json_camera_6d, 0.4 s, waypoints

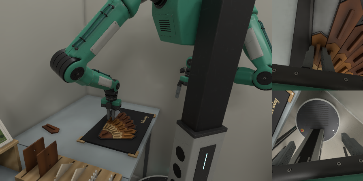R 295 35 1073, -20 95 26, 85 4 52, 110. L -152 164 1055, -7 94 34, 97 13 -18, 17. Base. Camera 561, 7 -94 -34
{"right": {"position": [0.295, 0.035, 1.073], "rotation": [-0.484, -0.325, 0.813, 0.852, 0.036, 0.522], "gripper": 0.110}, "left": {"position": [-0.152, 0.164, 1.055], "rotation": [0.215, -0.317, 0.924, 0.974, 0.133, -0.181], "gripper": 0.017}, "base": [0.000, 0.000, 0.000]}

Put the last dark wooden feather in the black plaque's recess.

{"right": {"position": [0.295, 0.035, 1.073], "rotation": [-0.484, -0.325, 0.813, 0.852, 0.037, 0.522], "gripper": 0.110}, "left": {"position": [-0.161, 0.137, 1.041], "rotation": [0.281, -0.307, 0.909, 0.957, 0.155, -0.244], "gripper": 0.011}, "base": [0.000, 0.000, 0.000]}
